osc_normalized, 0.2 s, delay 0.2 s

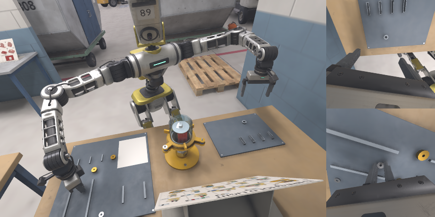R 362 -568 16, 0 0 -100, -99 -17 0, 18. L 466 347 178, 0 0 -100, -62 -79 0, 110. Base. Camera 850 -358 676, -71 33 -63, 49 87 -10

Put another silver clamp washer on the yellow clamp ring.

[0.001, 0.214, 0.119, 0.000, -0.001, 0.099, 1.00, 0.000, 0.000, 0.000, 0.000, 0.000, 0.000, -1.00, 0.000, 0.000, 0.000]
